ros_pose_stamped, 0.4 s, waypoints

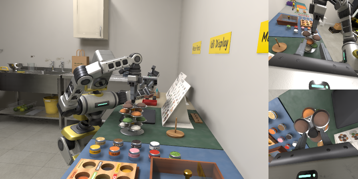R 392 0 205, 0 0 -100, -49 87 0, 46. L 321 177 238, 35 -89 -27, -93 -37 0, 45. Base. Camera 1157 -810 441, -68 72 -17, 72 69 4
right_pose: {position: {x: 0.3923, y: -0.0001, z: 0.2049}, orientation: {x: 0.251, y: -0.968, z: 0.002, w: 0.001}}
right_gripper: {position: 0.0461}
left_pose: {position: {x: 0.3209, y: 0.1772, z: 0.2381}, orientation: {x: 0.660, y: -0.448, z: 0.498, w: 0.339}}
left_gripper: {position: 0.0445}
base: {forward: 0.0000, left: 0.0000, turn_left: 0.000}

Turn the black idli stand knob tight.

right_pose: {position: {x: 0.3930, y: -0.0004, z: 0.2015}, orientation: {x: 0.250, y: -0.968, z: 0.002, w: 0.000}}
right_gripper: {position: 0.0061}
